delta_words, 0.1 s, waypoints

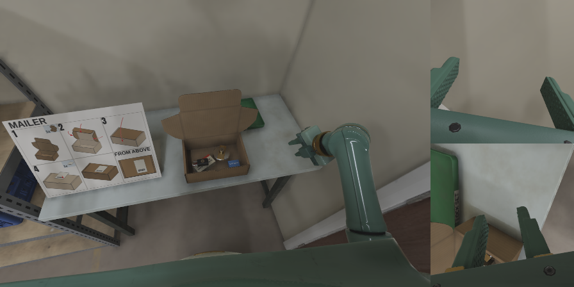R 279 535 368, -18 85 50, 52 51 -68, 34. L -503 297 201, -10 -43 90, 76 -61 -21, 94. Base. Camera 693, 0 81 59, 100 0 0

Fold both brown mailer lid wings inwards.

R left 28 up 33 away 52 tipnear 9 cw 4 tipleft 6 L left 9 up 5 away 43 tipaway 3 ccw 1 tipright 13 close 5 B500500499
